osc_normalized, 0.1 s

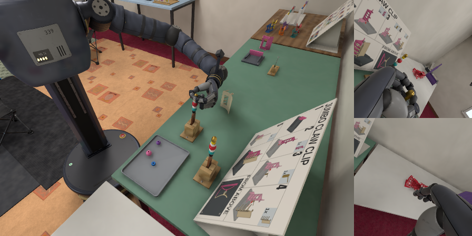R 476 -295 384, 0 0 -100, 100 0 0, 96, tips 15 -12 123, 21 106 124, 4 106 125, -13 107 122, -28 104 102. L 545 295 185, -21 -98 0, -98 21 0, 0, tips 18 -40 109, 19 -52 109, 6 -43 68, -10 -41 63, -22 -39 57. Base. Camera 903 -51 584, -56 44 -70, 63 77 -1

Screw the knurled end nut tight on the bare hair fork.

[0.000, 0.000, 0.000, 0.000, 0.000, 0.000, -1.00, 0.000, 0.000, 0.000, 0.000, 0.000, 0.000, 0.000, 0.000, 0.000, 0.000, 0.000, 0.000, 0.000, 0.000, 0.000, -0.007, -0.006, 0.001, -0.003, 0.001, -0.007, 1.00, -0.009, 0.051, 0.035, -0.012, -0.046, 0.035, 0.000, 0.000, 0.000, 0.000, 0.000, 0.000, 0.000, 0.000, 0.000, 0.000, 0.000, 0.000]
